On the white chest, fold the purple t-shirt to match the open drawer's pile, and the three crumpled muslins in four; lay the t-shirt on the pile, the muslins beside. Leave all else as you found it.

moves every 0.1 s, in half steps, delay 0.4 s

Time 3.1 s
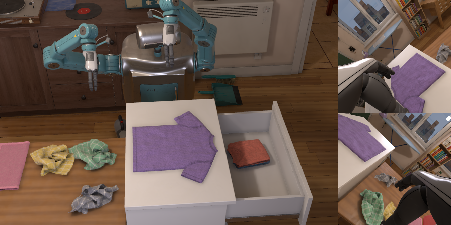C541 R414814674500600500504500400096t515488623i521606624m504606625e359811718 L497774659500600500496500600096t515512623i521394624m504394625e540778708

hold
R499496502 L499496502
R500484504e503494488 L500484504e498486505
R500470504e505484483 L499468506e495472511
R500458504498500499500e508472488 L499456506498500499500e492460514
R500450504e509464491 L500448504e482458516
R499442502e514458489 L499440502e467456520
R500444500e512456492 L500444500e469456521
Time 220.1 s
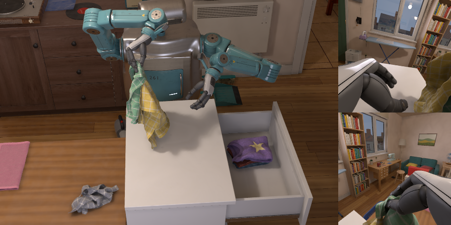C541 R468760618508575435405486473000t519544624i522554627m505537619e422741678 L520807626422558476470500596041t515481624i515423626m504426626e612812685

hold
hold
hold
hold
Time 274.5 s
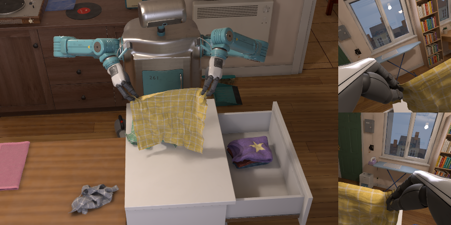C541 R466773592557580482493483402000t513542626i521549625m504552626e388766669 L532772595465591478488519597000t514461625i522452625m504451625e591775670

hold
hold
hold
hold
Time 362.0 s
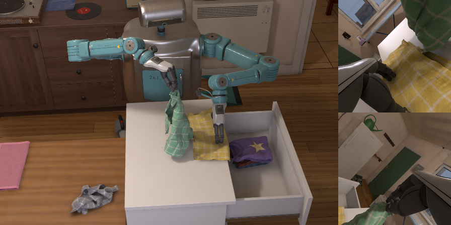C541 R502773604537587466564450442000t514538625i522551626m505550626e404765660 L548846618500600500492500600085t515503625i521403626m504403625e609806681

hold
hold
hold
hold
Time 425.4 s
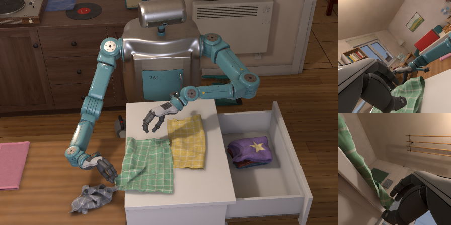C541 R441849559567541438530409472034t515523624i521571625m504571625e408845662 L476833612455583466566556550030t515475624i521430625m504430625e584814661

R519502487 L460512506497476501500
R519502487 L462516507497476501500
R521500487 L462518507497476501500e435520493
R517500490 L466520507497476501500
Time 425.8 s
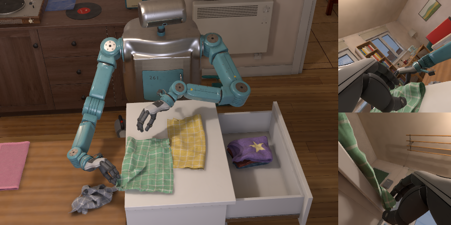C541 R444850557567541438530409472034t515523624i521571625m504571625e410843660 L469833614461581457554558561030t515475624i521430625m504430625e574824658

R514500493 L469518506496476500500
R510498493 L475522502497478501500
R503496497 L482524496497480501500
R498494499 L488524488497482501500
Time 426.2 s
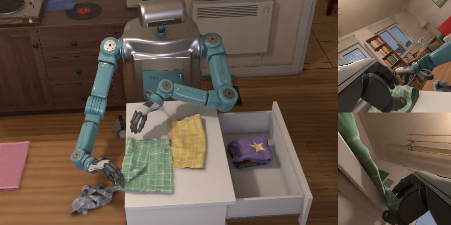C541 R448850554567541438530409472034t515523624i521571625m504571625e414840657 L462837615469580449542560568030t515475624i521430625m504430625e561830657

R495488502 L492520479500486500500
R492482503 L497512472500492500500
R489482504 L499506467
R489482504 L500502470
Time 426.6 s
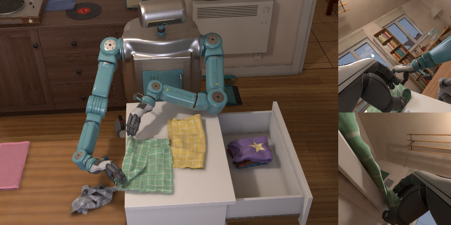C541 R449850553567541438530409472034t515523624i521571625m504571625e415837655 L458840615476579444532561572030t515475624i521430625m504430625e549834657

R489486504 L501500474500500500500
R491490505 L500500480e500490496
hold
Lt500501500
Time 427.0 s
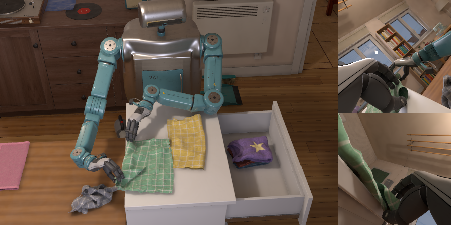C541 R447846554567541438530409472034t515523624i521571625m504571625e413840657 L457843609480579442527562574030t515475624i521430625m504430625e546835658

hold
hold
Rt500505500i500495500m500496500 L498498504497496501500
L499498508495494502500
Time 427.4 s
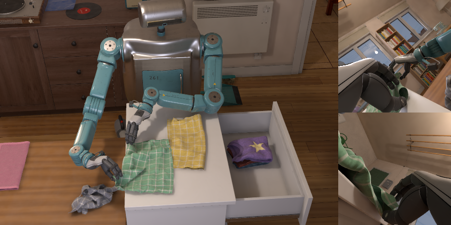C541 R446844555567541438530409472034t515523624i521571625m504571625e411841658 L457843605480579442527561574030t515475624i521430625m504430625e546833657

R497500501i500495500m500495500 L495496511490490502500
R497500503t500504500i500495500m500495500 L492496512488488503500e480496500
R496500505t500503500i500495500m500495500 L493496510488486503500e480484496
R496500505t500503500i500495500m500495500 L496496505486486502500e479490497
R496500505t500503500i500495500m500495500 L496500500486486502500
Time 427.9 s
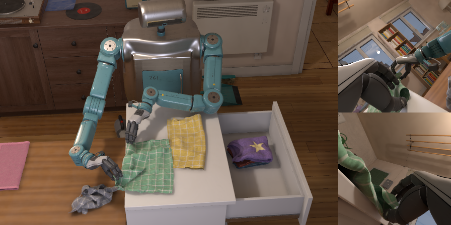C541 R446844555567541438530409472026t515526624i521567625m504568625e411841658 L456843606481577439524564573030t515476624i521430625m504430625e545834658

R496502505t500504500i500495500m500495500 L495500498488486503500
R497500503t500504500i500494500m500495500 L495500496488488501500
R497500503t500504500i500494500m500495500 L496500494490492502500
Rt500504500i500494500m500495500 L499502488
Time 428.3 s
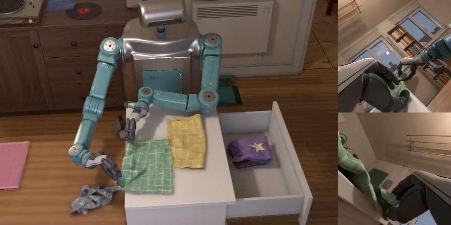C541 R445844556567541438530409472017t515530624i521562626m504562625e411842659 L455842608486570430515571569030t515476624i521430625m504430625e540833657

R499500502t500504500i500494499m500495500 L498502486498498499500
Rt500504500i500494499m500495500 L499500482
Rt500504500i500495499m500495500 L499500482
Rt500505500m500495500 L501500483
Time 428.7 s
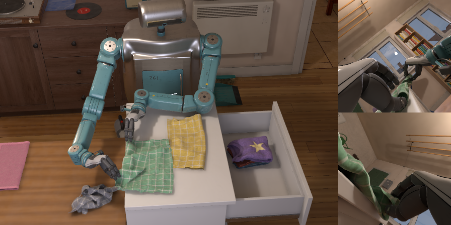C541 R445844556567541438530409472006t515534624i521555626m504556625e410843660 L455842606490565424509576564030t515476624i521430625m504430625e536834659

Rt500506500 L499500487
Rt500508500
hold
Rt500508497i499494498m501497499
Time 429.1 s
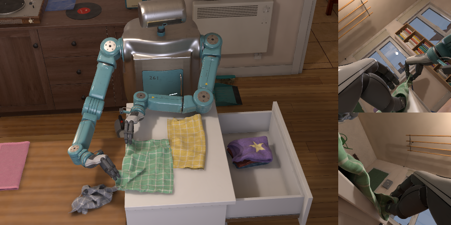C541 R444844556567541438530409472000t515537625i522550626m504551626e410843660 L455842603491564424509577564030t515476624i521430625m504430625e535834659

Rt501510496i499492497m501496498
Rt501511496
Rt501512497
hold
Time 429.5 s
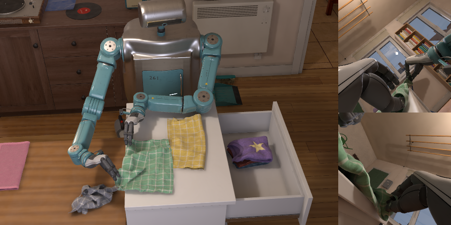C541 R444844556567541438530409472000t515539626i522551626m503548626e410843660 L454842601490564424509577564030t515476624i521430625m504430625e535834659

L503500499502502501500
L509500500502504501500e516492494
L515498500504506500500
L522496501507510499500
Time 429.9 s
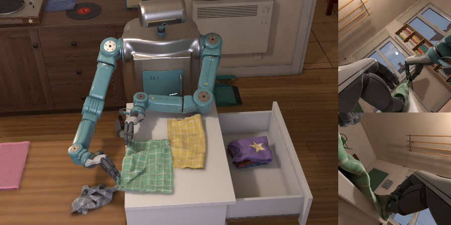C541 R445844556567541438530409472000t515539626i523550626m504547626e410843660 L454842601490564424509577564030t515476624i521430625m504430625e535834659

L524496500510512498500
L525498498508514497500
L524498500507514499500
L523496502507514499500
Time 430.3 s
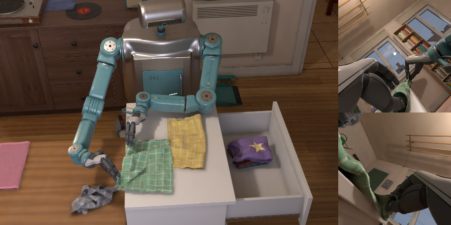C541 R445844556567541438530409472000t515540626i523550626m504547626e410843660 L456842601488566425511575565030t515476624i521430625m504430625e538833658

L523496502507512499500
L526498501505512498500
L526498501505514498500
L526498501505514498500
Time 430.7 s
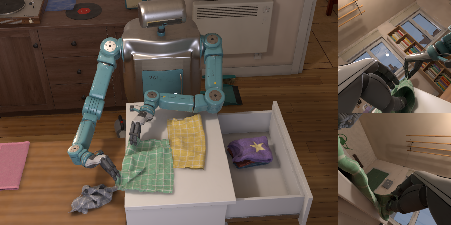C541 R445844556567541438530409472000t515540626i523550626m504547626e410843660 L461841602482570432519571568030t515476624i521430625m504430625e547832656

L523498502505514498500
L523500502505514498500e543482502
L522500501505514498500
L517500501505510498500
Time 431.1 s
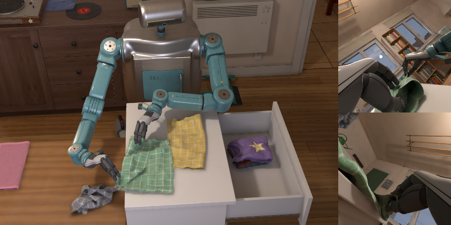C541 R445844556567541438530409472000t515540626i523550626m504547626e410843660 L466841602476574437527568569030t515476624i521430625m504430625e557830656

L510498502503506499500
hold
hold
Li500499500m500501500
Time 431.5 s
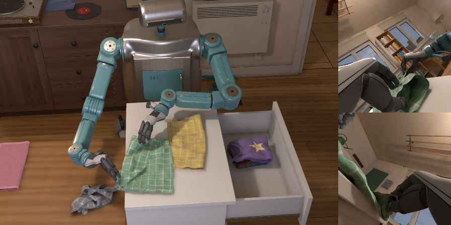C541 R445844556567541438530409472000t515540626i523550626m504547626e410843660 L470841603472576441534565568030t515476624i521430625m504430625e565827657

Lt500495500i500504500m500505500
L499502497i500504500
Lm500505500
Lt500496500i500504500m500505500
Lt500496500m500505500
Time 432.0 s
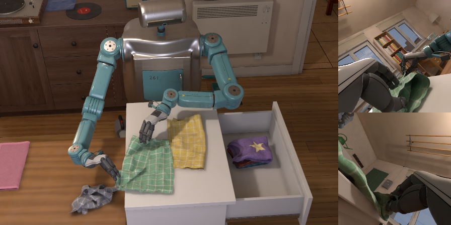C541 R445844556567541438530409472000t515540626i523550626m504547626e410843660 L472841603471577443536564568030t515476624i521430625m504431625e568826657

Li500504500m500505500
Lt500496500i500504500m500505500
Lt499496500i500504500m500505500
Lt499496500i500504500m500505500
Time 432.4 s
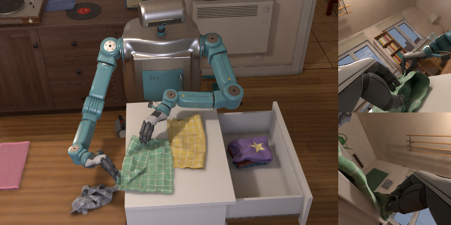C541 R445844556567541438530409472000t515540626i523550626m504547626e410843660 L471841603471577443536564568020t515471624i521435625m504437625e567826657

Lt500496500i500504500m500505500
Lt500496500i500504500m500506500
Lt500496500i500504500m500506500
Lt500496500i500504500m500506500
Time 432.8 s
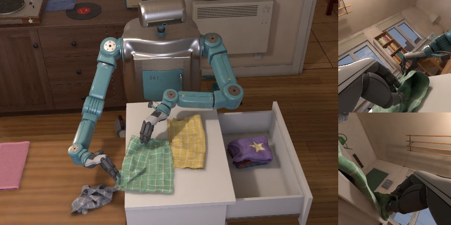C541 R445844556567541438530409472000t515540626i523550626m504547626e410843660 L471841603471577443536564568008t515465624i521440625m504444625e567826657

Lt500495500i500505500
Lt500494500i500505500
Lt500493500i500506500
Lt500496499i500507498
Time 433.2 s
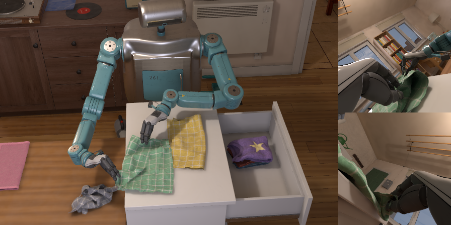C541 R445844556567541438530409472000t515540626i523550626m504547626e410843660 L471841603471577443536564568000t515461625i521444625m504450626e567826657

Lt500493497i500505498m501504498
Lt500488496i499507497
hold
Lm500503498
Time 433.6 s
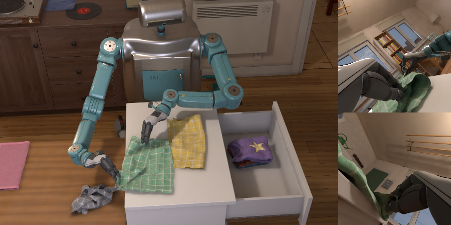C541 R445844556567541438530409472000t515540626i523550626m504547626e410843660 L471841603471577443536564568000t515460626i521447626m503451627e567826657

hold
hold
hold
L499500497
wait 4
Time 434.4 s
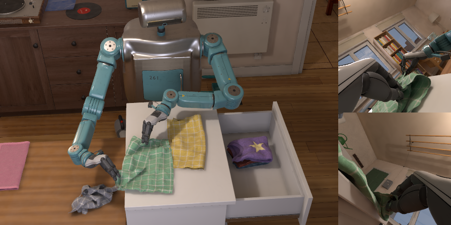C541 R445844556567541438530409472000t515540626i523550626m504547626e410843660 L471841603471577443536564568000t515461626i521450625m504452626e567826657

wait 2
R501490498503500503500 L502494501500504500500
R500478496508502508500e479494504 L502486501503506499500
R501466492512504512500e469486501 L502478501503510497500
R502460490513506515500 L501476503503512497500
R503458488513506515500 L503476503503514497500
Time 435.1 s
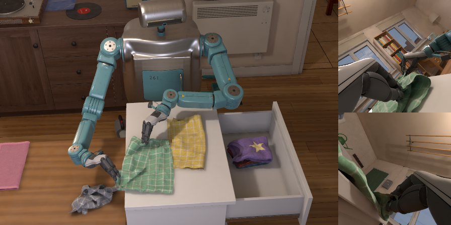C541 R445844556567541438530409472000t515540626i523550626m504547626e410843660 L471841602471577443536564568000t515461626i521450625m504452626e567826657

R506460487511504514500 L505476502505514498500
R513464486510504511500 L505478502505514498500
R522464486509504509500 L504480502503516497500
R533468486509504509500 L505482502503516497500
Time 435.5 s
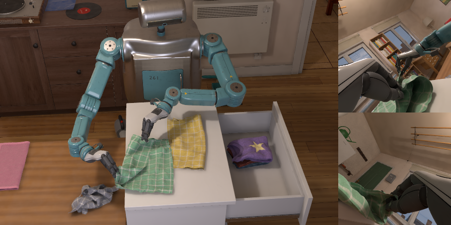C541 R445839555562551440536414465000t515540626i523550626m504547626e404841660 L472837603468578446541562567000t515461626i521450625m504452626e570822656

R537470486509504509500 L505484502503514499500
R539474487508504508500 L505486502503514499500
R538476488508504508500 L505486502503514497500
R536480488506504507500 L505486502503512497500
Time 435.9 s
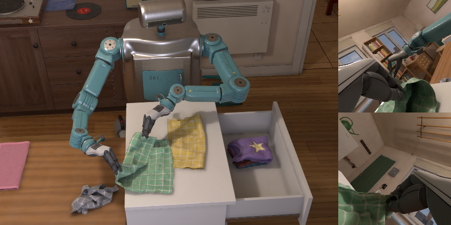C541 R448830552555561443543421456000t515540626i523550626m504547626e402834657 L472832604464581453550559563000t515461626i521450625m504452626e573816656

R536480488506504505500 L505488502503512497500
R538484488506502505500 L504490502503512497500e510464502
R540484489505502504500 L504488500503512497500e508464501
R540486489505504504500 L505490502503512497500e507468503
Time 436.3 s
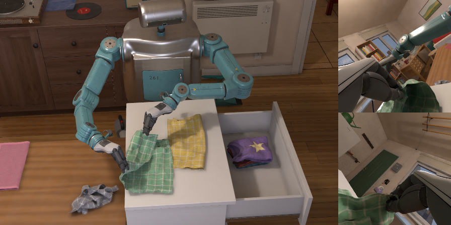C541 R456825549550568445546426450000t515540626i523550626m504547626e404827654 L473829604461582459557557559000t515461626i521450625m504452626e577811657

R541488487506504505500 L506492501503512497500
R535490491505502504500 L504492500501508498500
R527496494503500503500 L502496501501506498500
L500498500
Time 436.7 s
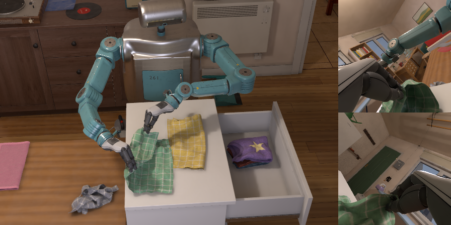C541 R463822547547571447547430447000t515540626i523550626m504547626e409821650 L474827605459584463563555555000t515461626i521450625m504452626e579805657

R503498499
hold
hold
hold
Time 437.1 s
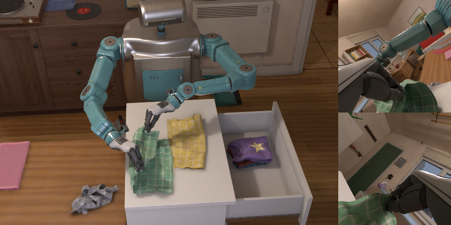C541 R470820545544574449548433444000t515540626i523550626m504547626e415816648 L475826605458585467567553552000t515461626i521450625m504452626e580800658

hold
hold
L499502502
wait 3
R496500498 L492500503501502498500
R490502498 L482502505501506498500
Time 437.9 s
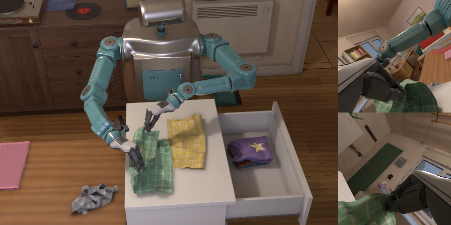C541 R470820545544574449548433444000t515540626i523550626m504547626e415816648 L475826605458585467567553552000t515461626i521450625m504452626e580800658

R482502496 L471504507501508498500
R475504493 L465506509501508498500
R472504494 L461506509503510499500
R474504495 L462506507503510499500
R474506495 L461506504501510498500
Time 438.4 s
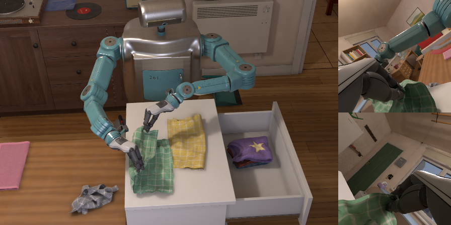C541 R470820545544574449548433444000t515540626i523550626m504547626e415816648 L474826606458585468568552551000t515461626i521450625m504452626e579799657

R474504495 L461508504501510498500
R474504495 L460508502501508498500
R474506495 L460508502500508500500
R474506495 L460508502500508500500e464492493
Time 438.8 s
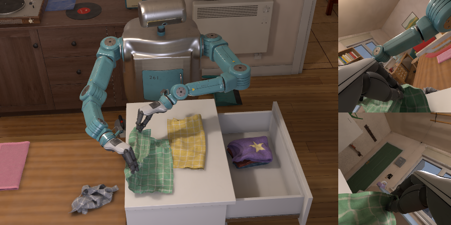C541 R465821544544574449548433444000t515540626i523550626m504547626e415816648 L466827608457586472572551547000t515461626i521450625m503452626e573798655

R474508495 L462510501500506500500e464492493
R477506497 L470506500500504500500
R484504497 L478506499500504500500
L487502499
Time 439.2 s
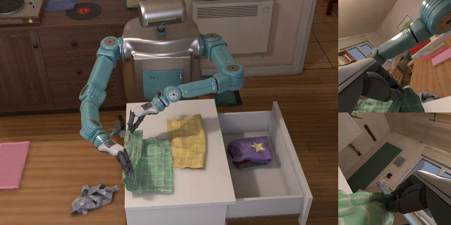C541 R458822543544574449548433444000t515540626i523550626m504547626e414815648 L457829609456587476576550542000t514461626i521450625m503452626e565797653

hold
hold
hold
hold
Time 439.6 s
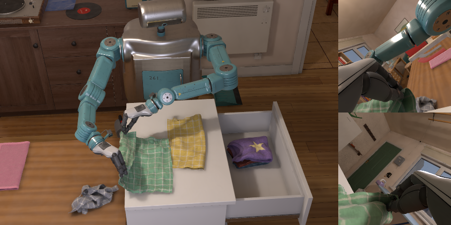C541 R454823542544574449548433444000t515540626i523550626m504547626e413815648 L450831609456587478578550539000t514461626i521450625m503452626e559795652

R509498500500502500500 L508494501500502500500
R520494500 L519488502
R532490501500502500500 L530484502500504500500
R540488503500502500500e504494500 L535482505500506500500
R545490502500502500500e505494498 L540482504500506500500
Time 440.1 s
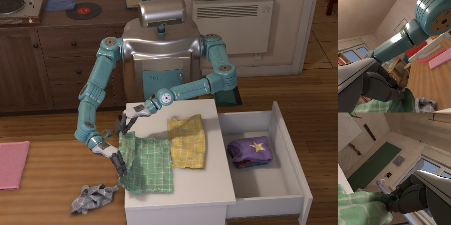C541 R454823542544574449548433444000t515540626i523550626m504547626e413815648 L450831609456587478578550539000t514461626i521450625m503452626e558796652

R543494502500504500500 L541486505500506500500
R545498502500504500500 L542494503500506500500
R545498502500504500500 L542496503500506500500
R545502502500504500500 L541500505502508501500
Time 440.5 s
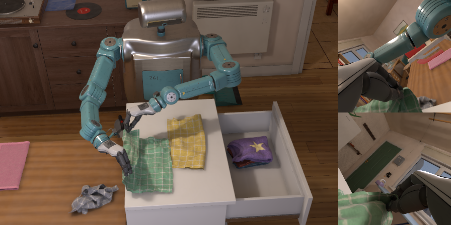C541 R460822542543574448548433443000t515540626i523550626m504547626e414815648 L455828609455587479579550536000t514461626i521450625m503452626e563792653

R545508502502506501500 L542502503501508503500
R545514502502506501500 L545508502499506502500
R543516502502506501500 L545508502498506504500
R543518502502506501500 L542508503498506504500
